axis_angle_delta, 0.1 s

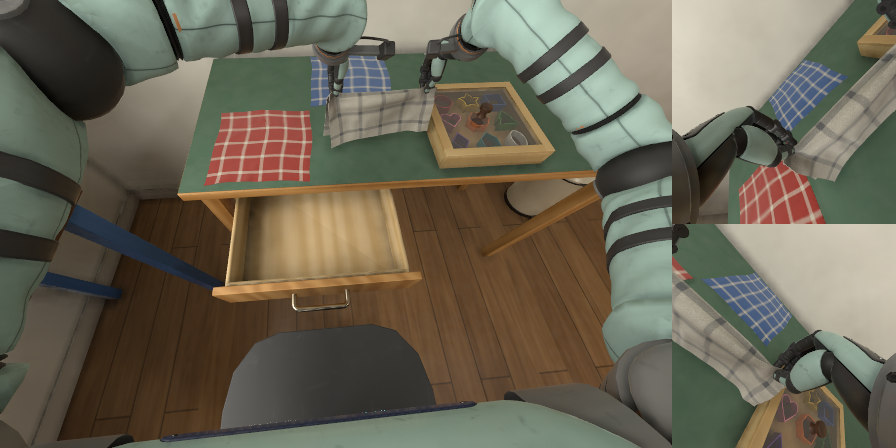R 653 -251 943, 0 0 -100, 100 0 0, 0, tips 13 38 102, 19 49 104, 4 49 104. L 655 -55 943, 0 0 -100, -100 0 0, 0, tips 13 -40 102, 21 -45 105, 4 -46 104. Base. Head -5 50. Camera 187 -9 1255, 44 -6 -89, -9 -100 2

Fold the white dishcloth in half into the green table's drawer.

right position: -0.7 0.5 0.2; thumb: 0.4 2.0 -1.1; index: -0.2 -1.5 -0.7; middle: 0.0 -0.8 -0.3
left position: -0.7 0.5 0.2; rotation: -0.06 0.99 -0.14 0.2; thumb: 0.4 -2.2 -1.2; index: -0.5 1.6 -0.8; middle: 0.0 0.7 -0.4
